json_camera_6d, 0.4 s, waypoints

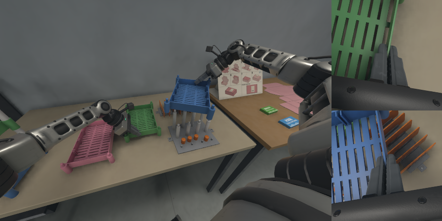R 168 -154 590, -65 49 59, 25 -59 77, 3. L -138 114 556, 55 57 61, 25 58 -77, 3. Base. Head -30 37. Camera 470, 0 -80 -61
{"right": {"position": [0.168, -0.154, 0.590], "rotation": [-0.718, -0.647, -0.258, 0.254, -0.588, 0.768], "gripper": 0.003}, "left": {"position": [-0.138, 0.114, 0.556], "rotation": [0.793, -0.583, -0.175, 0.254, 0.579, -0.774], "gripper": 0.003}, "base": [0.000, 0.000, 0.000], "head": [-0.527, 0.650]}

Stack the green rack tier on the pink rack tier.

{"right": {"position": [0.168, -0.155, 0.589], "rotation": [-0.715, -0.651, -0.255, 0.255, -0.582, 0.772], "gripper": 0.000}, "left": {"position": [-0.156, 0.089, 0.521], "rotation": [0.793, -0.582, -0.180, 0.255, 0.586, -0.769], "gripper": 0.000}, "base": [0.000, 0.000, 0.000], "head": [-0.527, 0.650]}
